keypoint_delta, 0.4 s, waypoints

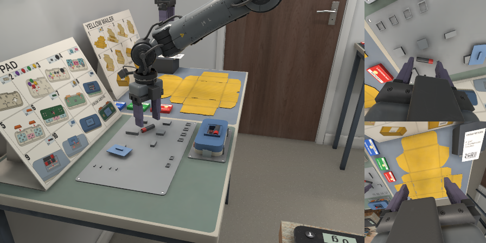R -59 213 1282, 0 100 0, 24 0 97, 94. L -106 427 867, 0 100 0, -69 0 -73, 58. Base. Camera 470, 0 45 89, 100 0 0

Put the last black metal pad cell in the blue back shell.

R500500500 L499519501501500500501500500
